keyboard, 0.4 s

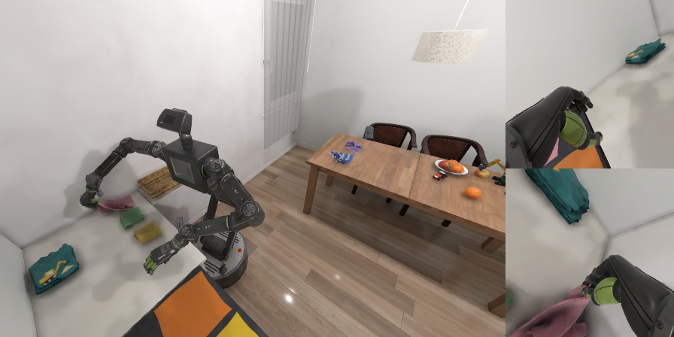R -1061 886 869, -11 95 30, -71 14 -69, 0, tips 16 40 125, 21 53 126, 3 49 126, -12 47 121, -28 49 109. L -465 843 455, -39 91 -13, 75 40 52, 51, tips 15 -14 125, 21 -80 125, 4 -80 126, -13 -81 122, -28 -82 110. Base. Camera 1774, -2 58 81, 100 4 0

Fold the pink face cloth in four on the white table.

R> a25 r48 s22 k12 q7 l3 L> a17 w2 i10 e1 j3 x1 index 0 1 0 middle 0 1 0
